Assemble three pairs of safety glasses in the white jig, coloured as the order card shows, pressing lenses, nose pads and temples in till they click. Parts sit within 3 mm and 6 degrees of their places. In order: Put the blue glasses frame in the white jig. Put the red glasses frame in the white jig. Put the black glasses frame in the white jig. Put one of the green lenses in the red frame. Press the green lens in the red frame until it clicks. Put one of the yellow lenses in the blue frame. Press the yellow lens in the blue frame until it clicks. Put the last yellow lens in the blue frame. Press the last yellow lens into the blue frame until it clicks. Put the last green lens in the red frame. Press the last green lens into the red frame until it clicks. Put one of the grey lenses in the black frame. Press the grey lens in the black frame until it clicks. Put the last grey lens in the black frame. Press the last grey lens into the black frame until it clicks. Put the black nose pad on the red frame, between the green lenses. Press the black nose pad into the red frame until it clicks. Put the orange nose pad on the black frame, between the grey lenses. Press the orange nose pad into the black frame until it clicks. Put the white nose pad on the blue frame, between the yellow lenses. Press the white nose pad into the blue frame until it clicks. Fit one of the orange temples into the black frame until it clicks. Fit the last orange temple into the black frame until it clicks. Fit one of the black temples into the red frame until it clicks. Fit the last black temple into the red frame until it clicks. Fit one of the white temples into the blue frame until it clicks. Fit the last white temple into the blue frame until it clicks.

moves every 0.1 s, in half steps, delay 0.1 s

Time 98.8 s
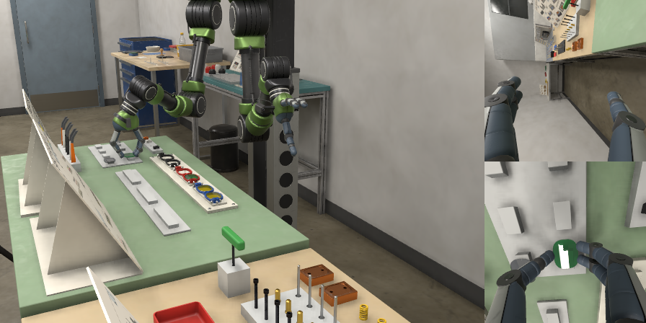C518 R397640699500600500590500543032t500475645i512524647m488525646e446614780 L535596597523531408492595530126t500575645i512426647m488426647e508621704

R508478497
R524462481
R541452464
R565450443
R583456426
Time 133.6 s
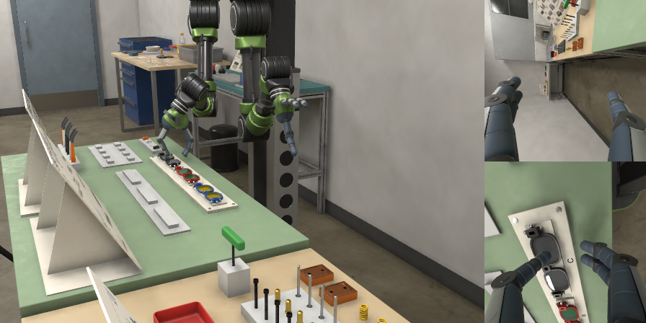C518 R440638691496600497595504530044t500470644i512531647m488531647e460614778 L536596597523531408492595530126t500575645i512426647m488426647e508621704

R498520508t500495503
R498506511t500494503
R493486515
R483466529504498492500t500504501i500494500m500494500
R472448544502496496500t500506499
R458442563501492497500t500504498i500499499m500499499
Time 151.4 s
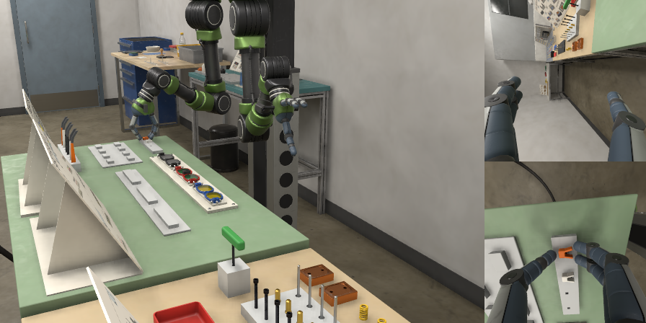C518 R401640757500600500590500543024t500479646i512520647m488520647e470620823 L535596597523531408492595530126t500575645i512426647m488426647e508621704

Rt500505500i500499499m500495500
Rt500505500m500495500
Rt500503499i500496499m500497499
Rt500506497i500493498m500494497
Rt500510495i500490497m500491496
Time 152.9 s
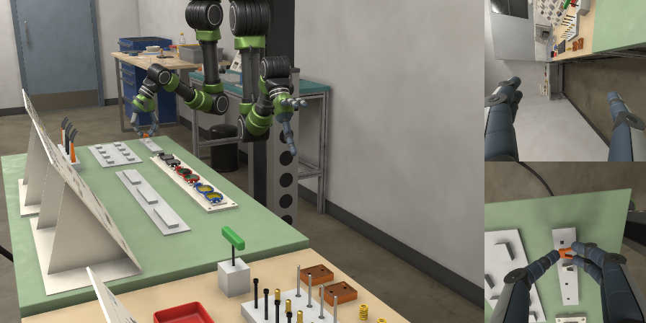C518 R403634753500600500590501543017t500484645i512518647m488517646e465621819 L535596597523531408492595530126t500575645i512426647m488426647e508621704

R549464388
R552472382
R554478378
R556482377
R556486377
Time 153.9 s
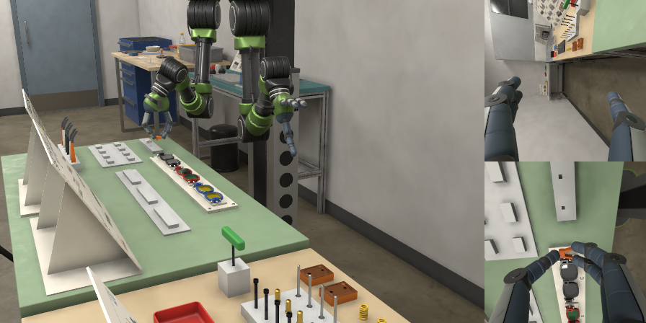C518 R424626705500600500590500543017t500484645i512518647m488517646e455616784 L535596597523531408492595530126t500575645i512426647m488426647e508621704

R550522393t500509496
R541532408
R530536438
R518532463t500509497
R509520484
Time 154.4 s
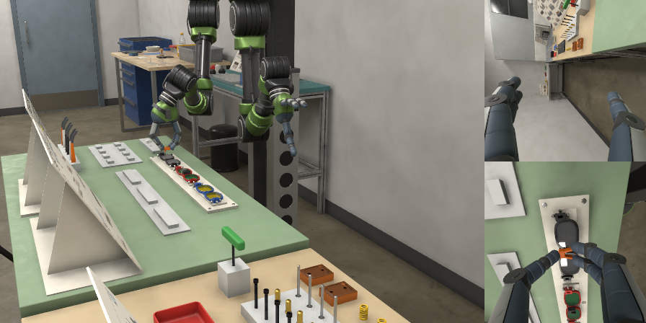C518 R434632682500600501590500543016t500484644i512517646m488516646e457610769 L535596597523531408492595530126t500575645i512426647m488426647e508621704

Rt500506498i500495498m500495498
hold
hold
hold
hold
hold
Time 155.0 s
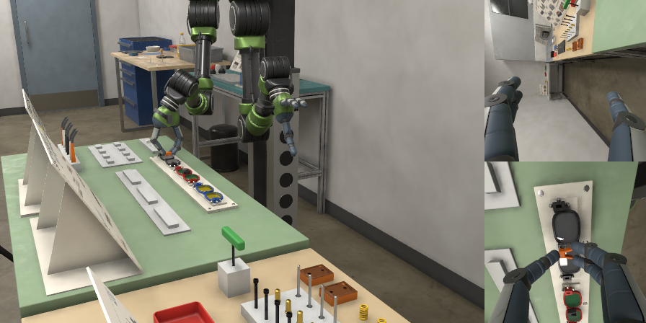C518 R435634681500600500590500543016t500483645i512517646m488517646e457610769 L535596597523531408492595530126t500575645i512426647m488426647e508621704

R499502503501496497500
R499506503504494495500
R499512503505492494500
R501514502505492494500
R501514502504494495500
R501510502
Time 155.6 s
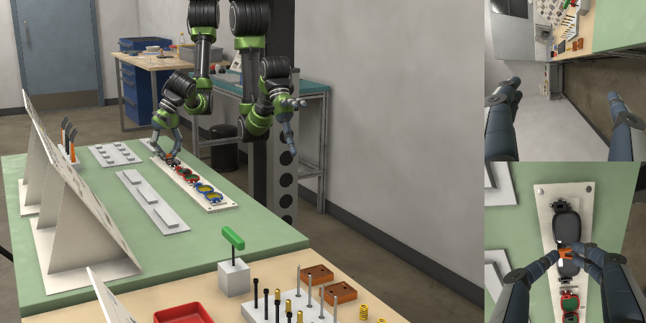C518 R435636681504600503588495547016t500483645i512517646m488517646e456609768 L535596597523531408492595530126t500575645i512426647m488426647e508621704

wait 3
Rt500504499i500496499m500496499
Rt500501500i500499500m500499500
Rt500499500i500501500m500501500
Rt500498500i500502500m500502500
Rt500497500i500503500m500503500
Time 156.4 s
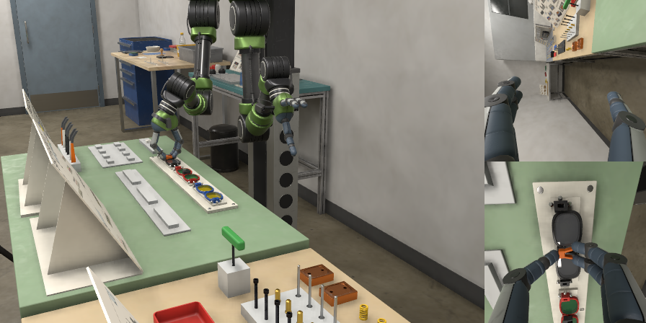C518 R435637681504600503588495548020t500482645i512519646m488518646e456609768 L535596597523531408492595530126t500575645i512426647m488426647e508621704

Rt500497500i500504500m500504500
Rt500497500i500503500
Rt500497500
Rm500502500
Rt500498500i500501500
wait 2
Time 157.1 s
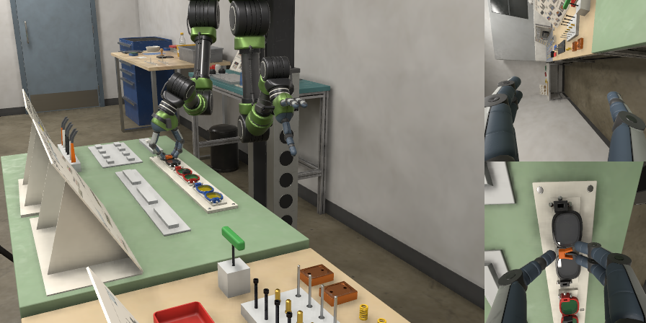C518 R435637681504600503588495548030t500476645i512523646m488523646e456609768 L535596597523531408492595530126t500575645i512426647m488426647e508621704

hold
R502492503
R507486507498502501500
R518482512496506505500
R530486518493508507500
R530498516495508506500
R522510511496506505500
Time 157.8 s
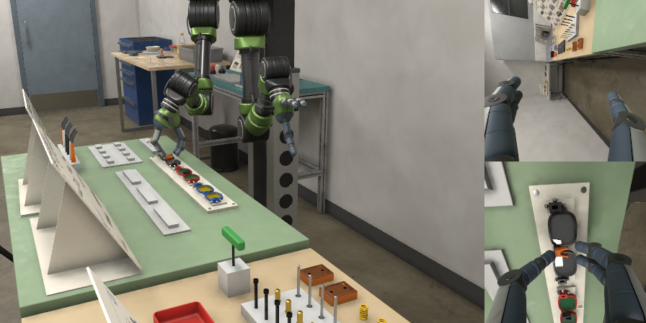C518 R437635682502600501589497546030t500476645i512523646m488523646e457610770 L535596597523531408492595530126t500575645i512426647m488426647e508621704

R510520508t500501500
R506524505
R505524507
Rt500503501
hold
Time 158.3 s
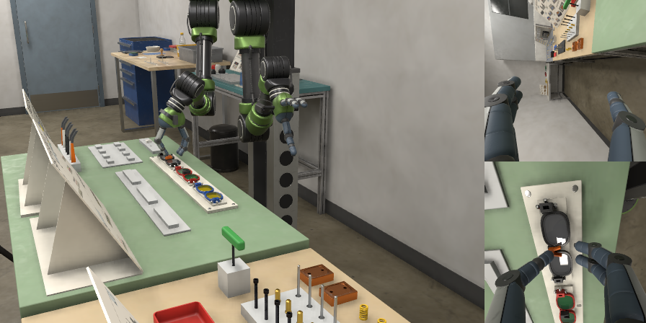C518 R439635683498600498590502543032t500474645i512523646m488523646e459611772 L535596597523531408492595530126t500575645i512426647m488426647e508621704

Rt500504501
Rt500504501
hold
R506516505t500505501
R506508505
R502494513t500503501i500502500m500502500
R496474522
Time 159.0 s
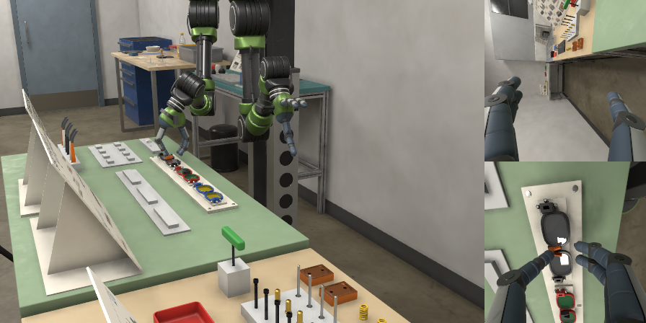C518 R439635683498600498590503543032t500474646i512523646m488523646e459611772 L535596597523531408492595530126t500575645i512426647m488426647e508621704

R482458544
R468448570t500504499
R454456595t500500499
R445470611502502499500t500498499
R441484618
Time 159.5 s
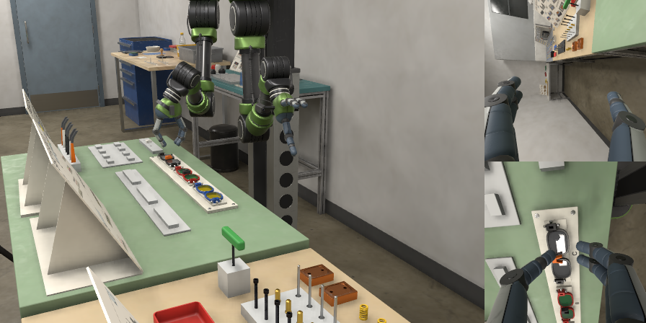C518 R433627695500600499590500543032t500476646i512525646m488525646e457615779 L535596597523531408492595530126t500575645i512426647m488426647e508621704

R438492622t500498500
R438498622t500499500
R440502624
R440508624501502502500
R440514624
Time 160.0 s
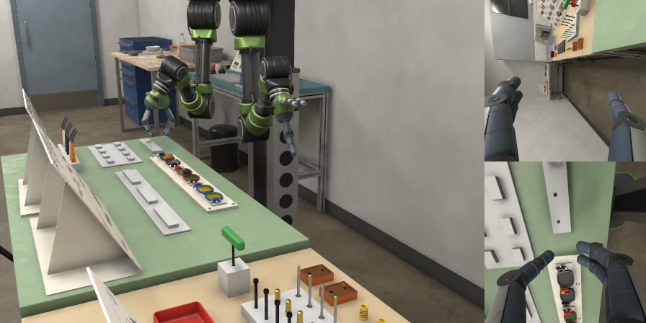C518 R420626720500600500591500543034t500474646i512525646m488525646e456620798 L535596597523531408492595530126t500575645i512426647m488426647e508621704

R441522618
R445530611
R454534592
R467534569500502500500
R481524542
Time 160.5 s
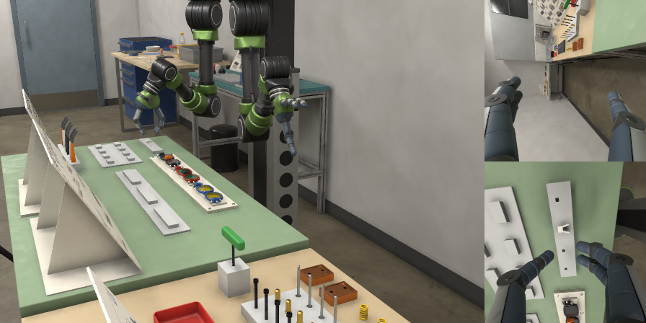C518 R408631743500600500591500542034t500474646i512525646m488525646e461621814 L535596597523531408492595530126t500575645i512426647m488426647e508621704

hold
R498506508
hold
hold
hold
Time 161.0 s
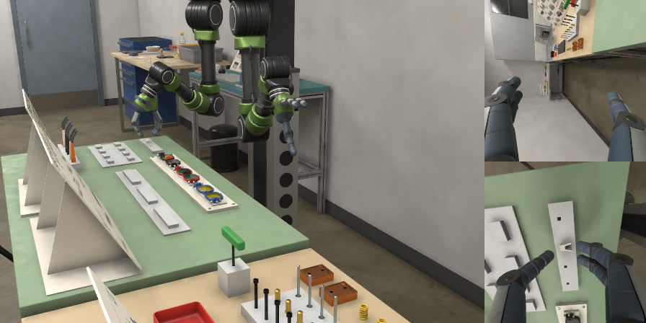C518 R406634746500600500591500541034t500474646i512525646m488525646e463621817 L535596597523531408492595530126t500575645i512426647m488426647e508621704

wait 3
R501504502500498500500
R501512502
R501522502500496500500
R499528503
R501526504
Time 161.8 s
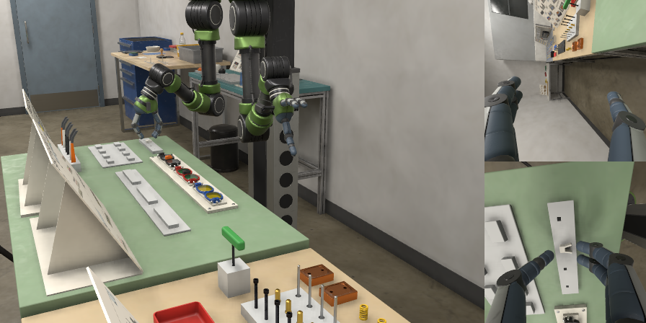C518 R406637746500600500590500543034t500474646i512525646m488525646e464621818 L535596597523531408492595530126t500575645i512426647m488426647e508621704

R502522503
hold
hold
hold
Rt500505500i500496500m500496500
Ri500495500
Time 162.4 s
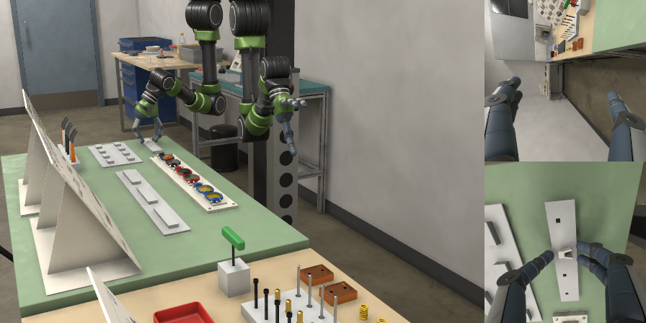C518 R407640746500600500590500543034t500474646i512525646m488525646e465621820 L535596597523531408492595530126t500575645i512426647m488426647e508621704

Rt500505500m500496500
Rt500505500i500495500m500495500
Rt500505500i500495500
Rt500505500i500495500m500496500
Rt500501500i500495500m500495500
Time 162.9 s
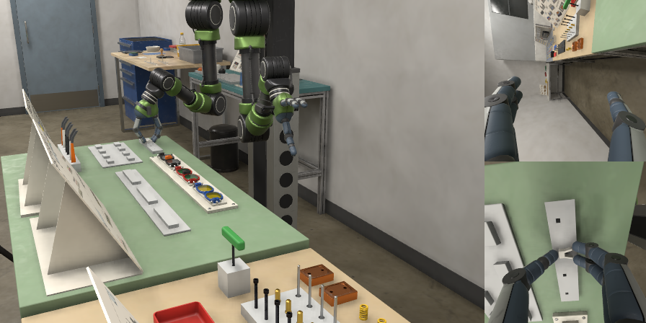C518 R407640746500600500590500543020t500481646i512518647m488518646e465621820 L535596597523531408492595530126t500575645i512426647m488426647e508621704

Ri500500499
Rt500506498i500497499m500498499
Rt500510496i500495498m500496498
Rt500514494i500492497m500494497
Rt500511496i500491497m500492497
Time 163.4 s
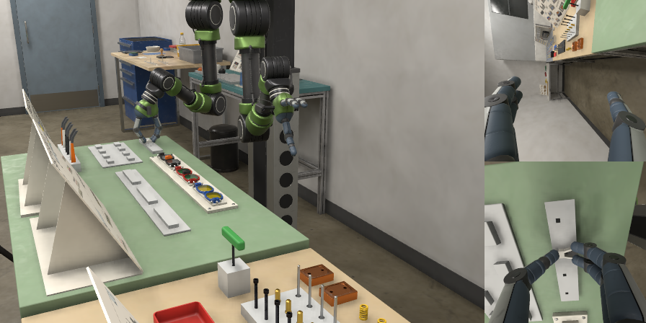C518 R407640746500600500590500543017t500483646i512517646m488517647e465621820 L535596597523531408492595530126t500575645i512426647m488426647e508621704

hold
hold
R499492503t500506498i500493498m500494498
R499480503
R501462502
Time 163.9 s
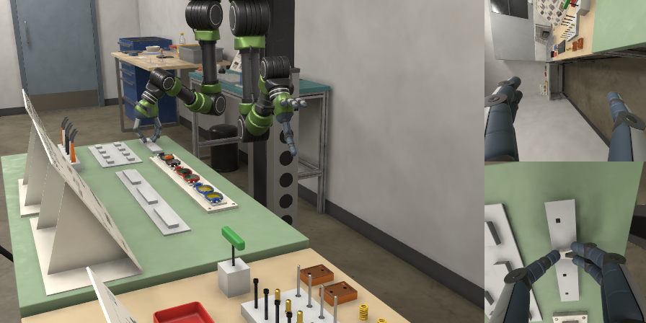C518 R407640746500600500590500543016t500484645i512517646m488517646e465621819 L535596597523531408492595530126t500575645i512426647m488426647e508621704

R501450502
R501448502
R501454502
R501470502
hold
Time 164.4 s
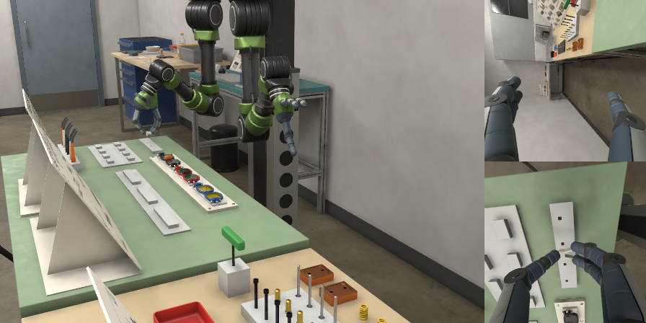C518 R406630746500600500590500543016t500484645i512517646m488517646e461621815 L535596597523531408492595530126t500575645i512426647m488426647e508621704

hold
hold
hold
B499502500
B495509500
B489519500
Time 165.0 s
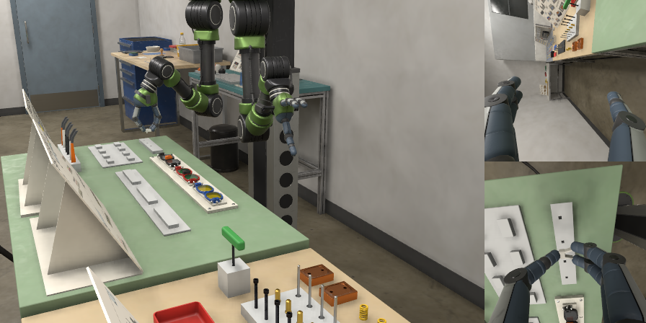C518 R407629746500600500590500543016t500484645i512517646m488517646e462621813 L535595597523531408493595530126t500575645i512426647m488426647e510621703

B483529500
R509496496 B478538499
B474546499
B471552500
B468555500
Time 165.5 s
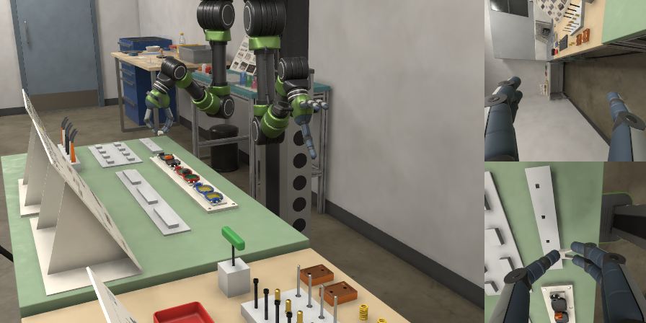C518 R425629734500600500590500543016t500484645i512517646m488517646e482621799 L553595584523531408492595530126t500575645i512426647m488426647e529621689

B467557499
B467558499
B468556500
B470553500
B473547500
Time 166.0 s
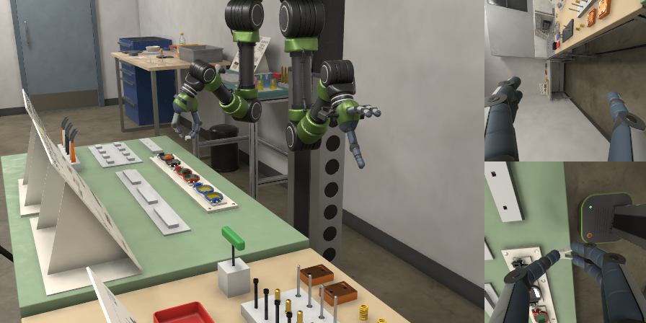C518 R453629713500600500590500543016t500484645i512517646m488517646e510621779 L581596563523531408492595530126t500575645i512426647m488426647e557621668

B477541499
B482532499
B487523500
B492512500
hold
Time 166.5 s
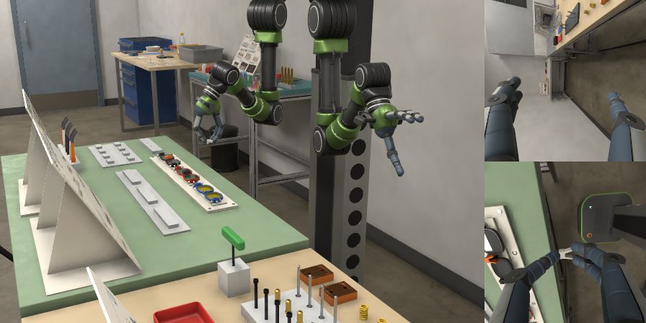C518 R469629701500600500591500542016t500484645i512517646m488517646e524621769 L597596551523531408492595530126t500575645i512426647m488426647e570621659

hold
hold
hold
Rt500506499m500493498
hold
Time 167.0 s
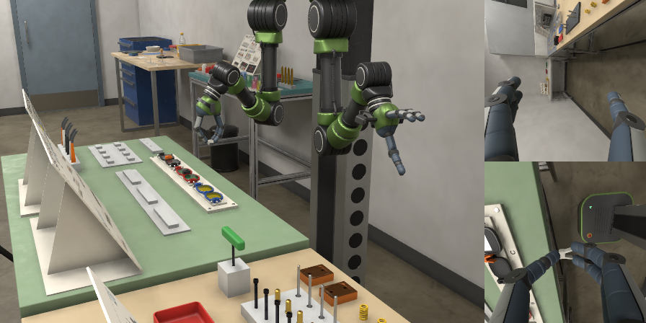C518 R469629701500600500591500542016t500484645i512517646m488517646e525621768 L597595551523531408493595530126t500575645i512426647m488426647e571621658

hold
hold
hold
R500492490
R502484474
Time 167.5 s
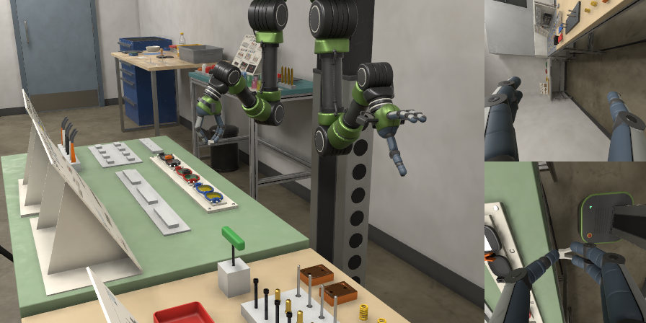C518 R470629701500600500591500542016t500483646i512516646m488516646e525621768 L598596551523531408493595530126t500575645i512426647m488426647e571621658

R503474444
R504472417
R503472391
R504478376
R505484370
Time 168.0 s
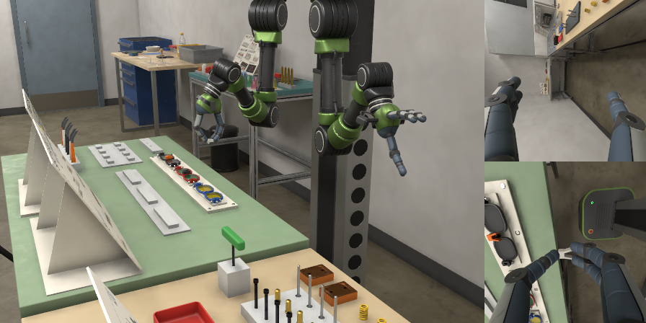C518 R470624685500600500591500542016t500483646i512516646m488516646e517620752 L598596551523531408493595530126t500575645i512426647m488426647e571621658

R506490367
R506492367t500508497
R506494367t500510496i500492497m500493497
R504498368t500511496m500492497
R504500368t500510496
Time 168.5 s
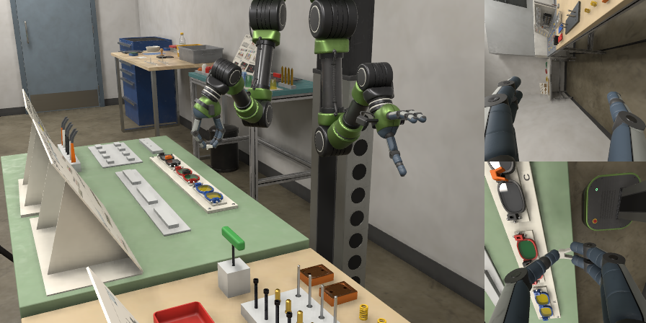C518 R471623657500600501591499542016t500483646i512516646m488516646e511612730 L598596551523531408493595530126t500575645i512426647m488426647e571621658

R504502368
R504504368
R506508367
R504510368
R505514370
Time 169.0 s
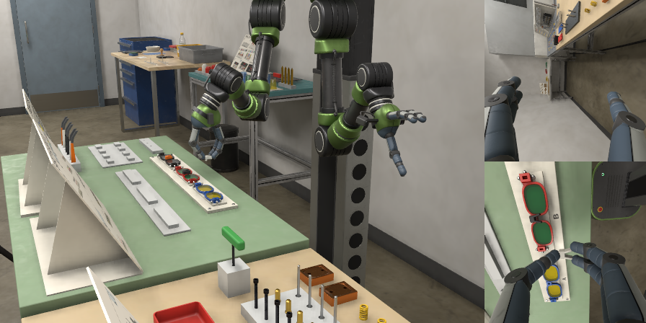C518 R472624628500600501591499542016t500484645i512516646m488516646e509600710 L598596551523531408493595530126t500575645i512426647m488426647e571621658

R505520373
R504530386
R504538403
R502540433
R501534463
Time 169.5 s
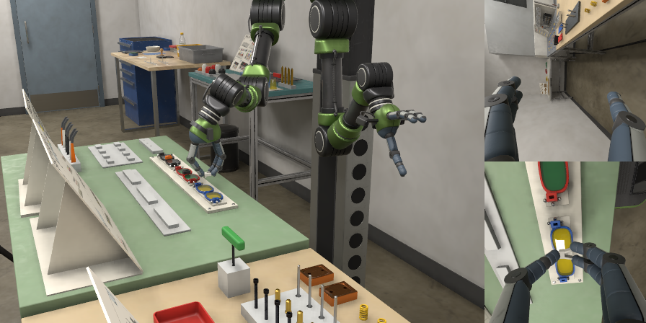C518 R473629605500600501591499542016t500484645i512516646m488516646e508585695 L598596551523531408493595530126t500575645i512426647m488426647e571621658

R500522486
Rt500508497i500493497m500493497
Rt500506498i500494498m500494498
R501498502498498501500
R501498502m500495498
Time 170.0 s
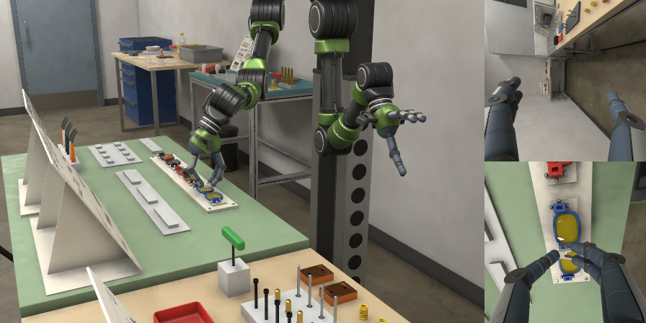C518 R473634600500600500591500542016t500483645i512516646m488516646e507580692 L598596551523531408493595530126t500575645i512426647m488426647e571621658

hold
hold
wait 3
R501496504
hold
hold
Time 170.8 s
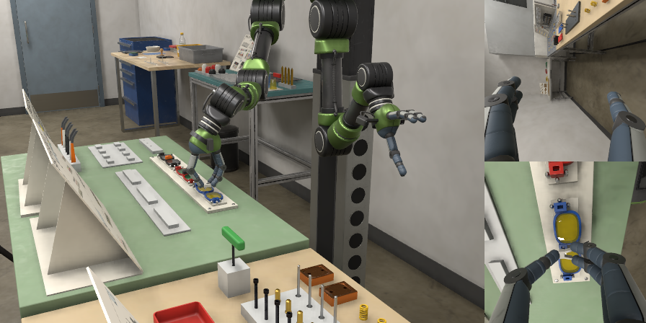C518 R473634600500600500590500543016t500483646i512516646m488516646e508581692 L598596551523531408493595530126t500575645i512426647m488426647e571621658

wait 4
R502502503502498499500
R502506503503496498500
R502510503505494497500
R502514503505492497500
R502514503
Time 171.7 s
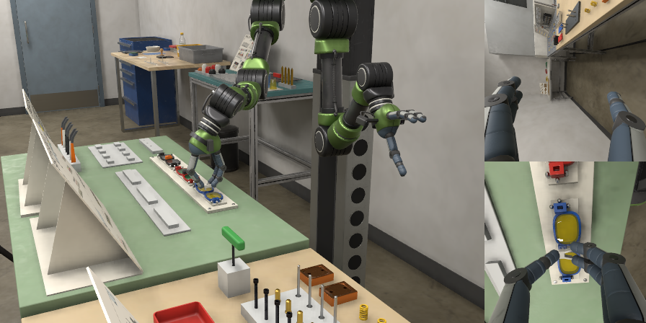C518 R473635600501600502589498545016t500483646i512516646m488516646e507579691 L598596551523531408493595530126t500575645i512426647m488426647e571621658

R502510503502496499500
R501504502
hold
hold
hold
